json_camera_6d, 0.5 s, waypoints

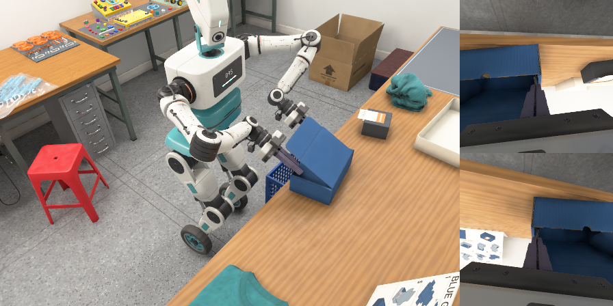R 267 65 1309, 76 65 -4, 56 -63 54, 2. L 390 -69 1448, 76 65 -4, 51 -56 66, 2. Base. Camera 1058, -6 -74 -67
{"right": {"position": [0.267, 0.065, 1.309], "rotation": [-0.327, 0.434, 0.840, 0.561, -0.626, 0.542], "gripper": 0.002}, "left": {"position": [0.390, -0.069, 1.448], "rotation": [-0.404, 0.519, 0.753, 0.509, -0.557, 0.656], "gripper": 0.002}, "base": [0.000, 0.000, 0.000]}

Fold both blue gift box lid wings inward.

{"right": {"position": [0.265, 0.068, 1.309], "rotation": [-0.316, 0.445, 0.838, 0.563, -0.623, 0.543], "gripper": 0.000}, "left": {"position": [0.388, -0.067, 1.449], "rotation": [-0.392, 0.529, 0.753, 0.511, -0.555, 0.656], "gripper": 0.000}, "base": [0.000, 0.000, 0.000]}
